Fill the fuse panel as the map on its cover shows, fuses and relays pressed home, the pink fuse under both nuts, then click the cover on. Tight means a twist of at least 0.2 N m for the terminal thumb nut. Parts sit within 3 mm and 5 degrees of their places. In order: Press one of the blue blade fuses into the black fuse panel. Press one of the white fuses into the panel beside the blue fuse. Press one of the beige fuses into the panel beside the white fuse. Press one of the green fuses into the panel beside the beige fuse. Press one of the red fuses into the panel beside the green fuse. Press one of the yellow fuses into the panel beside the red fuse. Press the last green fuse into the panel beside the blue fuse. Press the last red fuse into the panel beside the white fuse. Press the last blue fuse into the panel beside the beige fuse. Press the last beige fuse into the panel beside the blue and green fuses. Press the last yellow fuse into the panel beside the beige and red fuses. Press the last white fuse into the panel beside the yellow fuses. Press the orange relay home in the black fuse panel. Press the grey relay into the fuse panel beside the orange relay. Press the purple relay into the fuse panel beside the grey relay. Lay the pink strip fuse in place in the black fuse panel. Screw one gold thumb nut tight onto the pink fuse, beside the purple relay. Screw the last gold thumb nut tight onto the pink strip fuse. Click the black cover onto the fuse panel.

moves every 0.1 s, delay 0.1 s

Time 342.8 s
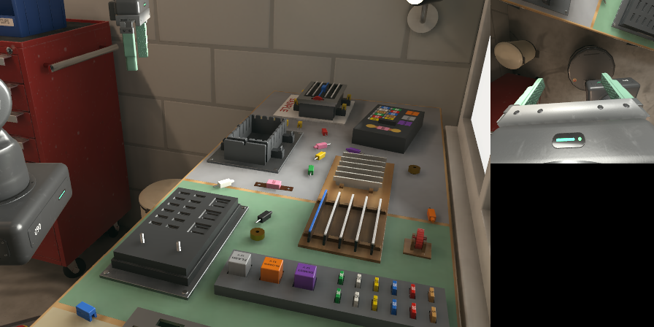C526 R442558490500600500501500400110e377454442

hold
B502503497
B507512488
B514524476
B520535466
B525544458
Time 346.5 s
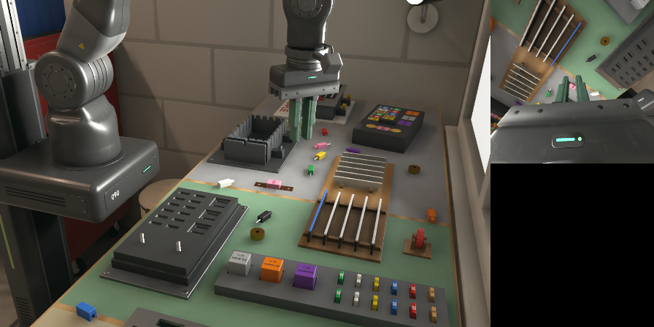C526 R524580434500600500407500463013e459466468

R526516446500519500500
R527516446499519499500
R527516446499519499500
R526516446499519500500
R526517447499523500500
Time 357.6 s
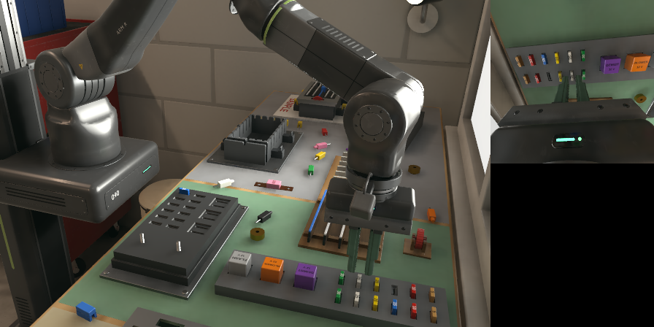C526 R540606380500600500404500529013e484497435

R500505501
R500510501
R500511501499501500500
R500508500
R499505500
R499502501500500500487
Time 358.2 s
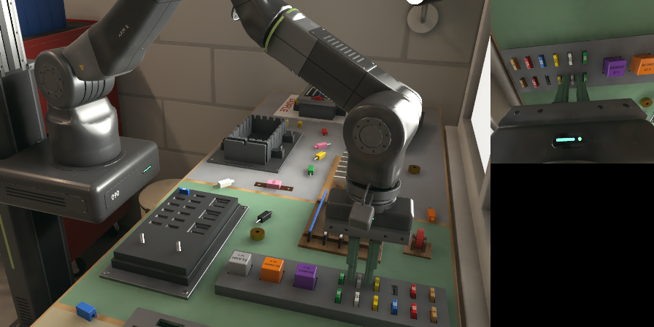C526 R540611380500600500405500530013e485500434

R499500501
hold
hold
hold
hold
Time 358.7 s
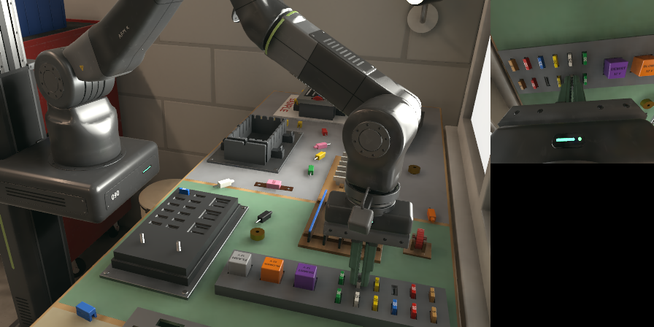C526 R540612380500600500405500530004e485500434

R500497501
R500488501
R497477502
R487468509
R476467518500497500500
R467475526500483500500
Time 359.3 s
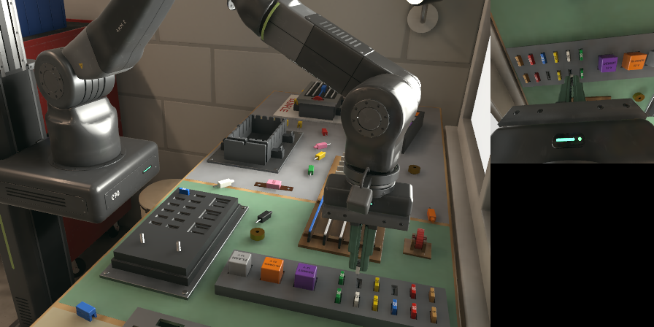C526 R538603381500600500405500530004e482494436

R460486530500469500500
R457494533500466500500
R456497534500468501500
R455498534500471501500
R455499533501473501500
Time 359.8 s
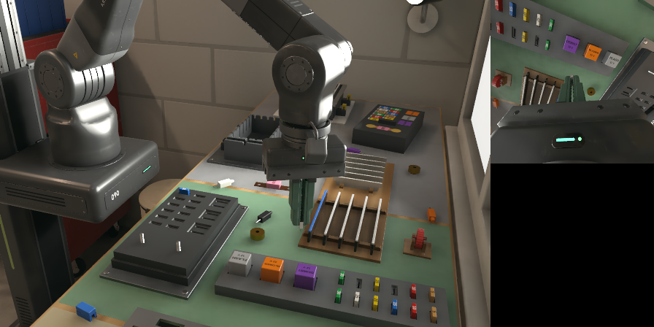C526 R514596399501600499403500476004e464474449

R455499533501473500500
R455500533500473500500
R455499534500473501500
R455499534500472501500
R456500533500467500500
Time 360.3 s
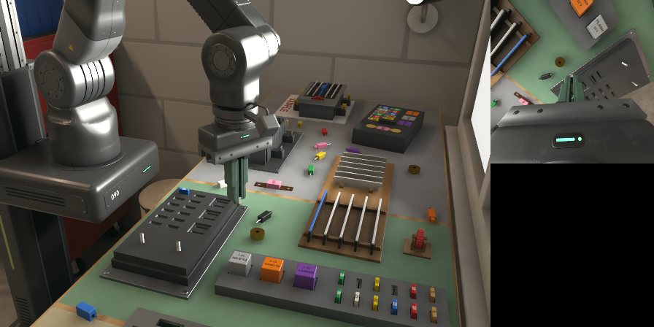C526 R490596417500600500427500431004e449463460

R456502532500464500500
R459506530500473501500
R464510527500485501500
R478515517501494500500
R491516507501498500500
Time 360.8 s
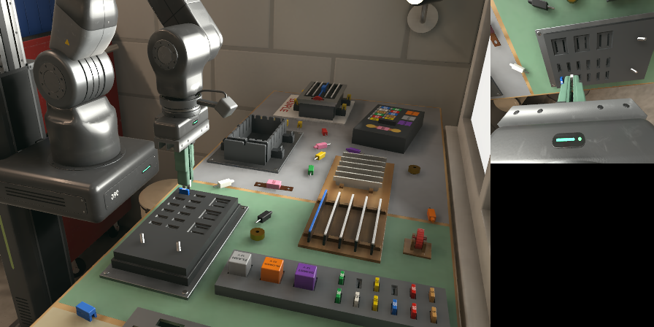C526 R469599433500600500466500406004e441459466

R498511501
hold
hold
hold
hold
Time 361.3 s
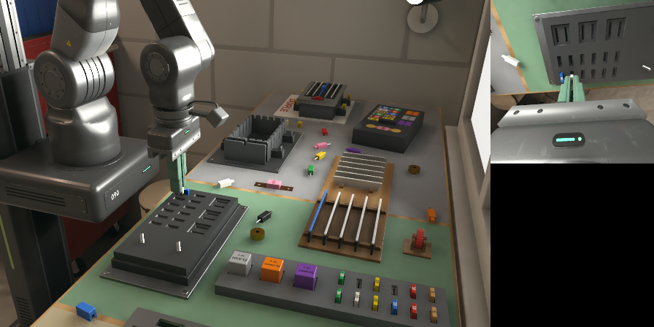C526 R468603434500600501467501406004e444460464

hold
R500500500
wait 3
R500502500
R500504500499500500500
R500506500
R499508501
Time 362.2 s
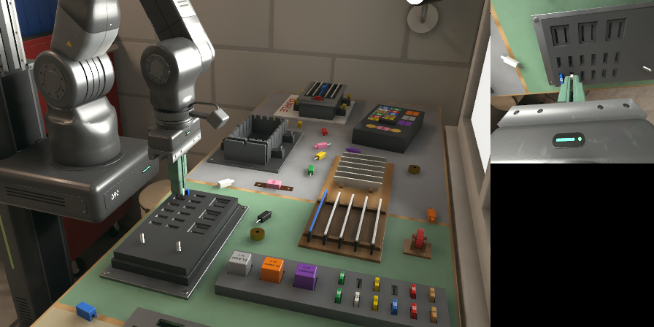C526 R468604433500600500467500406004e446461463

R499513501
R499516501
R500516500
R500512500
R500507500
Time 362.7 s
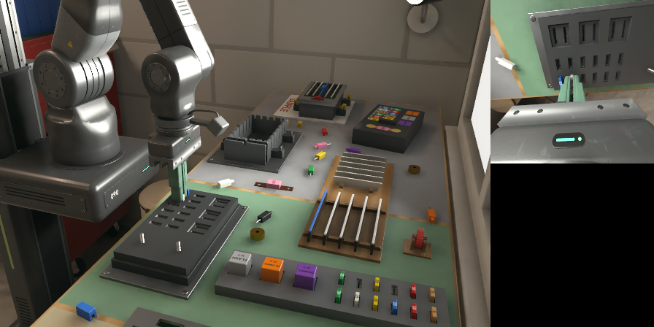C526 R468607433500600499467500406004e449463462

R500501501
R499499501
hold
hold
R500499501500500500510
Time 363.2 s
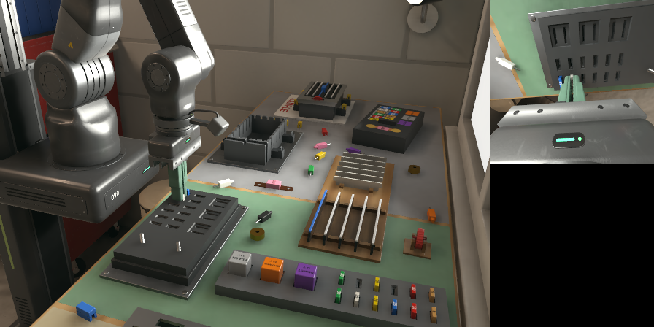C526 R468607433500600499466500406004e448463462

R500499501500500500509
hold
hold
hold
hold
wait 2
